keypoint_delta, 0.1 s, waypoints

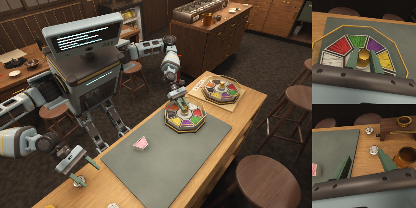R -289 688 329, 72 58 -38, -47 1 -88, 68. L 147 754 768, 45 52 -73, -85 0 -53, 27. Base. Camera 855, -3 68 73, 100 4 0

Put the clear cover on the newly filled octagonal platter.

R500500502500500497498500498 L499501499510500507493500497 B500500500
